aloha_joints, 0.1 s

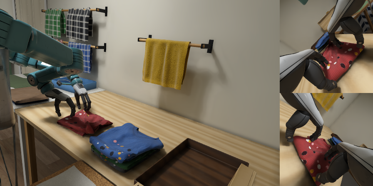R joints 77 -7 -116 87 60 -115 168, 380 -47 54, 9 -19 -98, 42 -89 21, 61, tips 15 9 124, 22 85 125, 4 85 125. L joints 65 16 -79 61 109 -50 -71, 496 -23 52, -1 -21 -98, 8 97 -21, 62, tips 15 -9 125, 22 -85 126, 4 -85 125. Torso joints 313. Base. Camera -101 -885 462, 76 59 -28, 63 -77 8
[1.129, 0.272, -1.382, 1.072, 1.904, -0.873, -1.242, 0.64, 0.015, -0.009, 0.125, 0.022, -0.085, 0.126, 0.004, -0.085, 0.125, 1.345, -0.125, -2.022, 1.524, 1.043, -2.012, 2.928, 0.63, 0.015, 0.009, 0.124, 0.022, 0.085, 0.125, 0.004, 0.085, 0.125, 0.313, 0.000, 0.000, 0.000]

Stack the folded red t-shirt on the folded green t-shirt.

[1.106, 0.251, -1.374, 1.024, 1.907, -0.873, -1.286, 0.65, 0.015, -0.009, 0.124, 0.022, -0.084, 0.126, 0.004, -0.085, 0.125, 1.299, -0.136, -2.020, 1.467, 1.002, -2.003, 2.908, 0.63, 0.015, 0.009, 0.124, 0.021, 0.084, 0.125, 0.004, 0.084, 0.125, 0.314, 0.000, 0.000, 0.000]
